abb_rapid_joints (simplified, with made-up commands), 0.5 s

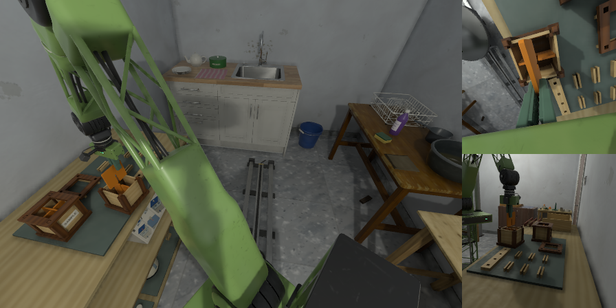R joints -1 30 116 0 33 -112, 745 17 189, 1 0 -100, 92 39 1, 5. Torso joints 636. Base. Camera -4 132 767, 51 -57 -64, -74 -67 0
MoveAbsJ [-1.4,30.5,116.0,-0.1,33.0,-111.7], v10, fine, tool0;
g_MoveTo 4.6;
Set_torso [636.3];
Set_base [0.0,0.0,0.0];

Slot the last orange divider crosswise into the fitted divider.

MoveAbsJ [-1.5,31.2,116.3,0.0,32.1,-111.8], v30, fine, tool0;
g_MoveTo 0.0;
Set_base [-0.1,0.0,0.0];
